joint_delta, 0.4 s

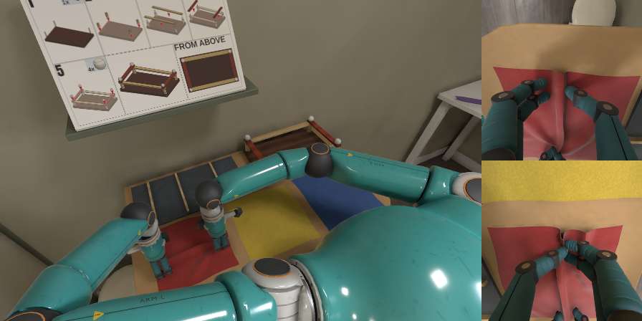R joints 123 -10 -76 58 -92 87 91, 353 273 16, 1 0 -100, -100 -3 -1, 0, tips 0 0 143, 12 11 145, -12 11 145. L joints 79 120 -73 126 -81 62 29, 350 442 17, 1 0 -100, 100 3 1, 25, tips 0 14 146, 12 -30 146, -12 -25 146. Torso joints 379. Base. Camera -29 322 719, 68 -24 -69, -36 -93 -3

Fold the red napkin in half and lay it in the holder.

R499499499499499499499500t500508495i500492497m500492497 L499500498501497495502493t500493500i500500500m500500500 B500500500
